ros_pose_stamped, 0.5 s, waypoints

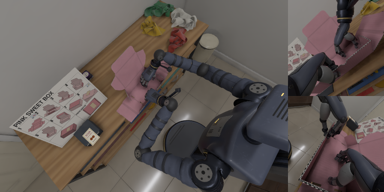R 593 -51 877, 0 -1 -100, 7 100 -1, 60, tips 15 9 124, 21 84 125, 4 84 125, -12 85 122, -27 87 109. L 505 35 911, 22 -1 -97, -97 4 -22, 0, tips 16 -39 124, 21 -51 126, 4 -49 125, -13 -48 121, -28 -49 109. Base. Camera 311 287 1749, 26 -25 -93, -76 -65 -4
right_pose: {position: {x: 0.5931, y: -0.0510, z: 0.8773}, orientation: {x: 0.035, y: 0.999, z: -0.004, w: 0.002}}
right_gripper: {position: 0.0596}
right_thumb: {thumb_x: 0.0153, thumb_y: 0.0093, thumb_z: 0.1243}
right_index: {index_x: 0.0208, index_y: 0.0837, index_z: 0.1251}
right_middle: {middle_x: 0.0039, middle_y: 0.0841, middle_z: 0.1248}
right_ring: {ring_x: -0.0125, ring_y: 0.0849, ring_z: 0.1216}
right_little: {little_x: -0.0272, little_y: 0.0866, little_z: 0.1088}
left_pose: {position: {x: 0.5053, y: 0.0347, z: 0.9114}, orientation: {x: -0.689, y: 0.716, z: -0.082, w: 0.076}}
left_gripper: {position: 0.0000}
left_thumb: {thumb_x: 0.0160, thumb_y: -0.0389, thumb_z: 0.1238}
left_index: {index_x: 0.0210, index_y: -0.0506, index_z: 0.1257}
left_middle: {middle_x: 0.0043, middle_y: -0.0494, middle_z: 0.1252}
left_ring: {ring_x: -0.0125, ring_y: -0.0482, ring_z: 0.1215}
left_little: {little_x: -0.0275, little_y: -0.0492, little_z: 0.1095}
base: {forward: 0.0000, left: 0.0000, turn_left: 0.000}

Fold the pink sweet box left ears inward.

right_pose: {position: {x: 0.5923, y: -0.0520, z: 0.8608}, orientation: {x: 0.036, y: 0.999, z: -0.006, w: 0.001}}
right_gripper: {position: 0.0607}
right_thumb: {thumb_x: 0.0154, thumb_y: 0.0094, thumb_z: 0.1244}
right_index: {index_x: 0.0216, index_y: 0.0850, index_z: 0.1258}
right_middle: {middle_x: 0.0038, middle_y: 0.0848, middle_z: 0.1252}
right_ring: {ring_x: -0.0125, ring_y: 0.0851, ring_z: 0.1216}
right_little: {little_x: -0.0271, little_y: 0.0867, little_z: 0.1087}
left_pose: {position: {x: 0.5056, y: 0.0348, z: 0.9100}, orientation: {x: -0.690, y: 0.716, z: -0.081, w: 0.076}}
left_thumb: {thumb_x: 0.0180, thumb_y: -0.0750, thumb_z: 0.1038}
left_index: {index_x: 0.0185, index_y: -0.0256, index_z: 0.1124}
left_middle: {middle_x: 0.0052, middle_y: -0.0389, middle_z: 0.1191}
left_ring: {ring_x: -0.0114, ring_y: -0.0433, ring_z: 0.1187}
